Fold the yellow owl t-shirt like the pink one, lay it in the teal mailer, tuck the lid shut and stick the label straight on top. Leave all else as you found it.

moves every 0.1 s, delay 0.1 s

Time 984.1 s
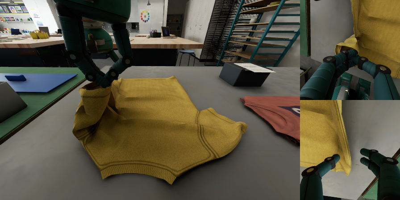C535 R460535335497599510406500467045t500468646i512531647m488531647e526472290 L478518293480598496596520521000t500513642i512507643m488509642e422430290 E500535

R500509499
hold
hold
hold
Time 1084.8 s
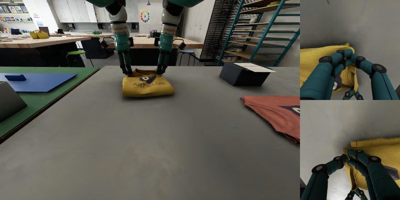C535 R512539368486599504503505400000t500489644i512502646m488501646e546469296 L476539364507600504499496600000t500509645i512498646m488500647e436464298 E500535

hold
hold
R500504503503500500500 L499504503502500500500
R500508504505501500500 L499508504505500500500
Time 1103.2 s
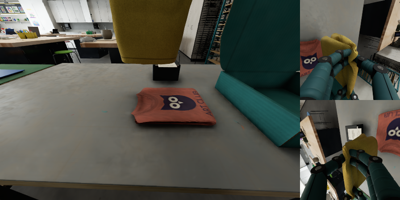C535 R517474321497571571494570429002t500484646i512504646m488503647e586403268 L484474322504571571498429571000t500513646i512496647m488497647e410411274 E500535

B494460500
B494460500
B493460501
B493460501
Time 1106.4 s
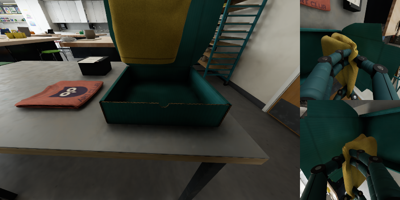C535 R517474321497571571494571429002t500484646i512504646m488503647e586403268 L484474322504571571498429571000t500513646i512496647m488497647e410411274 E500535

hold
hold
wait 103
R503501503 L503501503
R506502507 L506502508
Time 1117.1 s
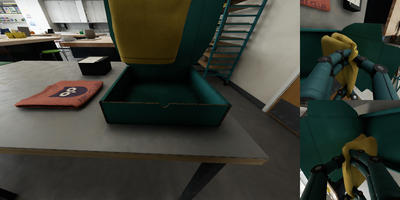C535 R517474321497571571494570429002t500484646i512504646m488503647e586403268 L484474322504571571498429571000t500513646i512496647m488497647e410411274 E500535

R510504512500501500500 L510505512500501500500
R512506514 L511507515
R511508515500501501500 L511508516500501501500
R510510515501501501500 L511510515501502501500
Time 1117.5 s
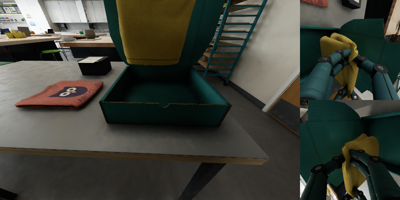C535 R521476326498571571494570429002t500484646i512504646m488503647e589406269 L487476327505571570499430571000t500513646i512496647m488497647e414413277 E500535

R510512514 L510512514
R508514513 L507514514
R506516512500501501500 L506516513e509507508
R506517510 L505517512
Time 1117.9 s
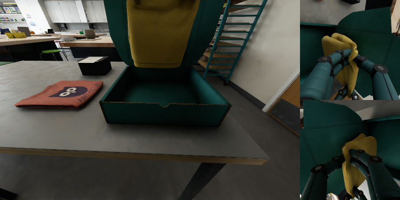C535 R525482333498570571492571430002t500484646i512504646m488503647e592411272 L492482334505570571501429571000t500513646i512496647m488497647e420417282 E500535

R505518509 L505518510500501500500
R504519508e498507507 L504519508
R502521506 L502520506
R501520505 L502520505
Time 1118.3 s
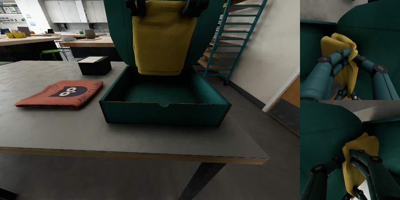C535 R527490337498570571491571430002t500484646i512504646m488503647e591415276 L494490338506571571501429571000t500513646i512496647m488497647e423422286 E500535

R501521504 L501522504
R502521503 L501521503
R501517502 L501516502e505506504
R500512500 L500512500e504505503
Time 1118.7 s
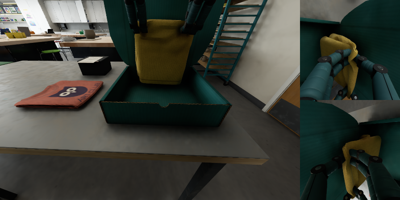C535 R527498338498570571491571430002t500484646i512504646m488503647e591419279 L494498340506571571501429571000t500513646i512496647m488497647e424426289 E500535

hold
L499504499
R500498501
hold
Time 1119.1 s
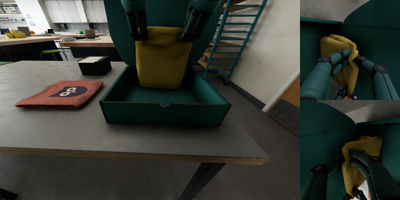C535 R527501338498570571491571430002t500484646i512504646m488503647e590421280 L494501340506570571501429571000t500513646i512496647m488497647e425428289 E500535

hold
hold
hold
hold
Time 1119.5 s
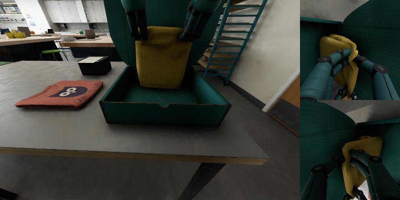C535 R527502339498570571491571430002t500484646i512504646m488503647e590421280 L494502340506571571501429571000t500513646i512496647m488497647e425428290 E500535

hold
hold
hold
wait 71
R500503497 L500503498
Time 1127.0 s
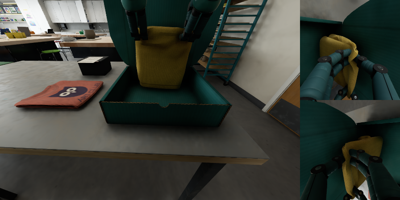C535 R527501339498570571491571430002t500485646i512504646m488503647e590421280 L494502340506571571501429571000t500513646i512496647m488497647e425428290 E500535

R500505494 L500506494
R500506489 L500507489
R500506485 L499506485
R499505483 L499505483
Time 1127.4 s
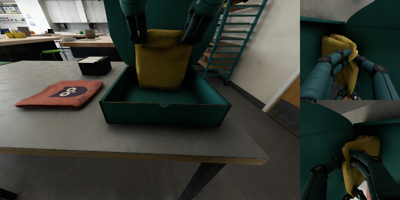C535 R527504335498570571491571430002t500485646i512504646m488503647e590422281 L494504336506570571501429571000t500513646i512496647m488497647e425429290 E500535

R499504482 L499504482e503496499
R499505482499500500500 L500504482e503498500
R500506483498500500500 L500505483499500501500e503500501
R500509484497500500500 L499509484497500501500e501503502
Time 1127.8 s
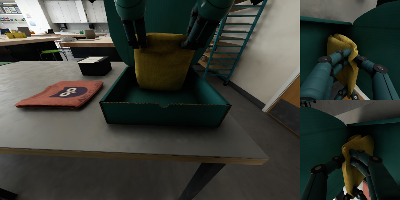C535 R527506327498571570491570429002t500485646i512504646m488503647e590422281 L494506329506571571501429571000t500513646i512496647m488497647e426428290 E500535

R499509485497500500500 L499509485497500500500e501501501
R499510485497500500500 L500510486497500500500
R500511486497500500500 L500511486497500500500
R500510489 L499510490497500500500
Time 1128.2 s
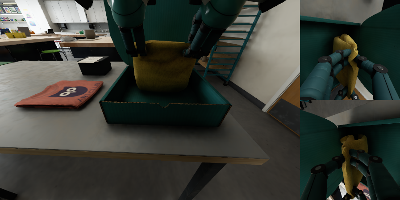C535 R527510321498574567491567426002t500485646i512504646m488503647e589423282 L494510322506574567502432574000t500513646i512496647m488497647e427429291 E500535

R500507493498500500500 L500507494
L500504496499500500500
R500501499
hold
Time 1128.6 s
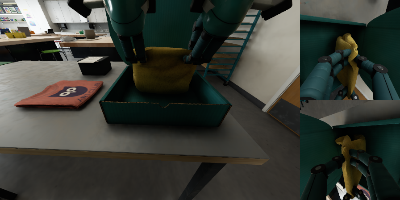C535 R527513318498575566492565425002t500485646i512504646m488503647e589425283 L494513319506575566502434575000t500513646i512496647m488497647e427431291 E500535

hold
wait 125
R500501497 L500501497499500500500
R500502493498500500500 L499502493498500500500
R499504489496500500500 L499504489497500500500
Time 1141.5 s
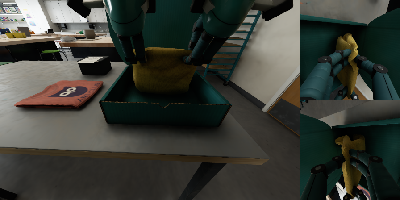C535 R527513317498576565491565424002t500485646i512504646m488504647e589425283 L494513318506576565502435576000t500513646i512496647m488497647e427431291 E500535

R499506487496500500500 L499506487496501500500
R499508485495500500500 L500508485495501500500
R500508485495500500500e497499501 L500508486495500500500e504499500
R499508486494500500500 L500508486494500501500e501499501
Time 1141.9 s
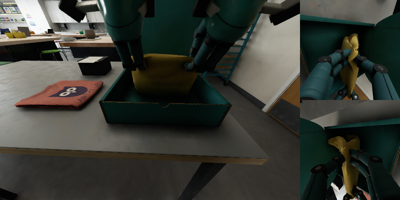C535 R526516311498580560492559420002t500485646i512505646m488504647e588425284 L493516312506580560502440580000t500513646i512496647m488497647e427432292 E500535

R499509487493500501500 L499509486493500501500e500502501
R499510488493499501500 L499511487492500500500
R500509489493499500500 L500509489493501500500
R500509491494500500500 L499509491494501500500
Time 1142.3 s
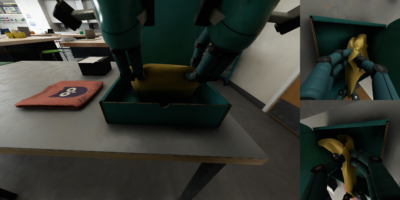C535 R526520305497585552492551415002t500485646i512505647m488504647e588426284 L493520307506586551503449586000t500513646i512496647m488497647e427433292 E500535

R500507494496500500500 L500507494496500500500
L500504497
R500501499499500500500
hold
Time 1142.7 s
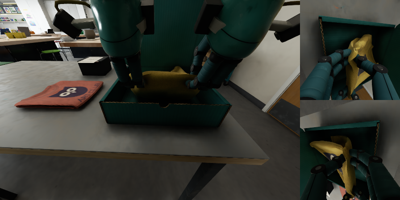C535 R526523303497588547492547412002t500485646i512505647m488504647e588427285 L493523304506588547503453588000t500513646i512495647m488497647e427435293 E500535

R500500500
hold
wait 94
R500500495
R500501491
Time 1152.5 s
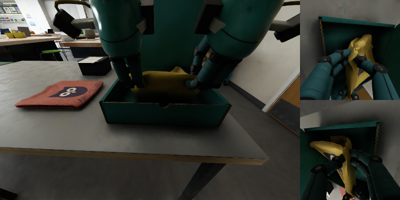C535 R526523303497588547492547412002t500485646i512505647m488504647e588427285 L493523304506588547503453588000t500513646i512495647m488497647e427435293 E500535

R500501490
R500501490
hold
hold
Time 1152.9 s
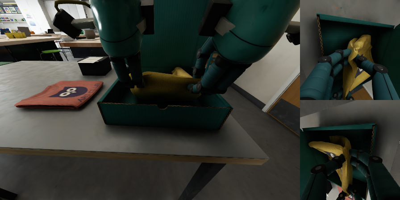C535 R526523299497588547492547412002t500485646i512505647m488504647e587427285 L493523304506588547503453588000t500513646i512495647m488497647e427435293 E500535

R500500499
hold
hold
R500502500497500500500 L500502499497501500500
R500504501494500500500 L500506499494501500500
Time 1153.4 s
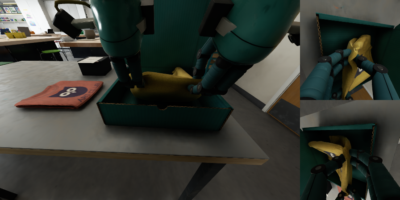C535 R526523298497588547492546412002t500485646i512505647m488504647e587428285 L493523304506588547503453588000t500513646i512496647m488497647e427435293 E500535

R500506503492501501500 L499510500491501500500
R499508503489501501500 L499512500489502501500
R499509503488500501500 L499513500488502501500e496505501
R500510504488500501500 L500513500489501501500e498506502
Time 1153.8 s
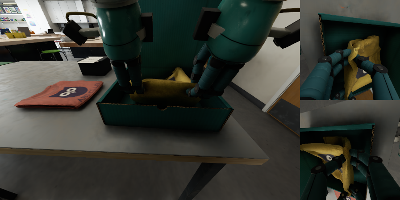C535 R526526299496594534491533406002t500485645i512505647m488504647e588428285 L493527304506594534506466594000t500513646i512495647m488496647e425437293 E500535

R501510504490500501500 L500514501490501500500e499508502
R500509505492500500500 L500513502491501500500
R500510505492500500500 L499513504492500500500
R500509505493500501500e498503502 L500512505494500500500
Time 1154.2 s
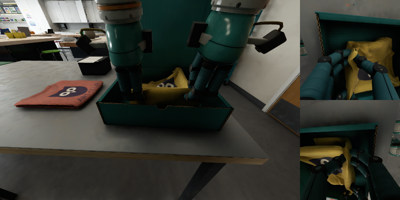C535 R526531301496598520491519402002t500486645i512505647m488504648e589430285 L493533304506598519507480598000t500513646i512495647m488496647e424440294 E500535

R500507504e497503502 L500510505496500500500
R500505503499500500500 L500506504
L500504503499500500500
L500500502
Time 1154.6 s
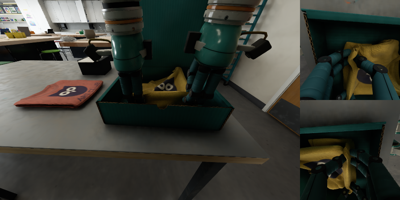C535 R526533302495599514491514401002t500486645i512505647m488504648e589431287 L493536306506599514507485599000t500513646i512495647m488496647e424443295 E500535

hold
hold
hold
hold
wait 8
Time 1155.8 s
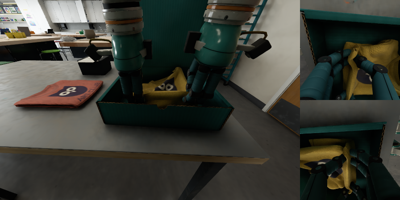C535 R526533302495599515491514401002t500486645i512505647m488504648e588431287 L493536306506599514507486599000t500513646i512495647m488496647e424444295 E500535

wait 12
L500499501t500471484i500521488m500523487
L500497502t500479489i500513492m500514491
L500494502t500495497i500497498m500497497
L500492501501500500500t500505500i500488500m500487499
L500491500t500507500i500488500m500487499
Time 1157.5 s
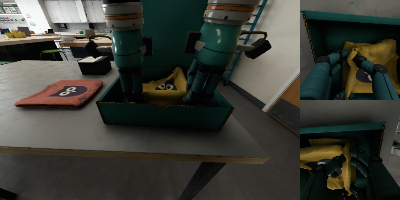C535 R526533302495599515491514401002t500486645i512505647m488504648e588431287 L493535307506599514507486599003t500513645i512492646m488493647e424443295 E500535

L500491500501500500500t500508500i500489500m500488500
L500491501502500500500t500504500i500495500m500494500
L500491501502501500500t500501500i500499500m500499500
L500491501502501500500
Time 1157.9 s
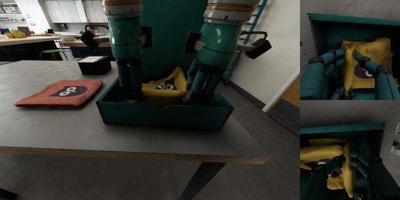C535 R526533302495599515491514401002t500486645i512505647m488504648e589431287 L493531307506598517507483598022t500520645i512481646m488481646e423440294 E500535

L501491501503501500500
L501491501503501500500
L501491502503501500500
L500492503503501499500
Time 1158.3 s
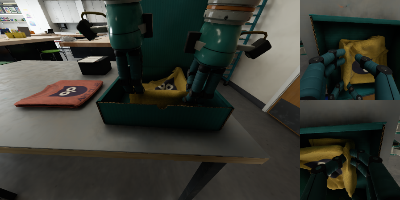C535 R526533302495599515491514401002t500486645i512505647m488504648e588431287 L493527307506598520509479597021t500520645i512482646m488482646e422438293 E500535

L500492503e499493497
L501494503502500500500
L501495502
L500499501501501500500
